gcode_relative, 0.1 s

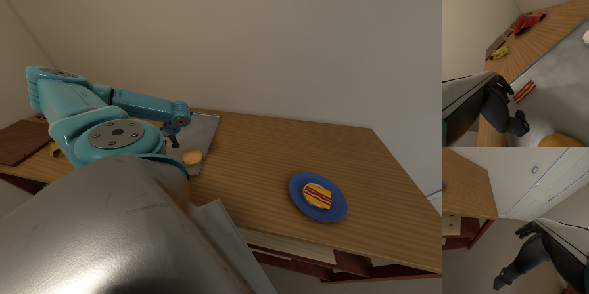R 414 -388 261, 0 0 -100, 100 0 0, 96, tips 15 -12 123, 21 106 124, 4 106 125. L 130 590 61, 0 0 -100, 77 -64 0, 26, tips 16 -18 106, 16 -76 108, 6 -43 74. Base. Head 59 46. Camera 97 69 540, 36 60 -72, 86 -52 0

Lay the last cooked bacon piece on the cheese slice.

T2 G91 G1 X-9.9 Y12.0 Z0.3 A0.2 B0.0 C0.4 S26.2
